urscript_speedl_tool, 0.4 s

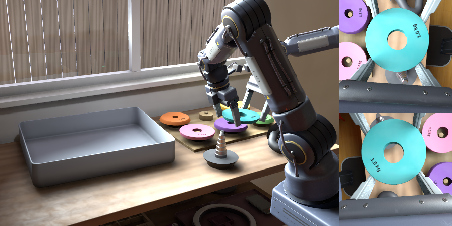R 297 484 1350, -30 94 -18, -49 1 87, 89. L 203 482 1297, 31 93 18, 50 1 -87, 89. Base. Camera 629, 1 34 94, 100 -2 0

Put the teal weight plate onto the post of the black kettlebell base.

speedl(in_tool([0.006, -0.017, 0.006, 0.00, 0.00, 0.00]), a=5) # right
rq_move(53) # right
speedl(in_tool([-0.010, 0.015, 0.001, 0.00, 0.00, 0.00]), a=5) # left
rq_move(53) # left
set_base([0.000, 0.000, 0.000])
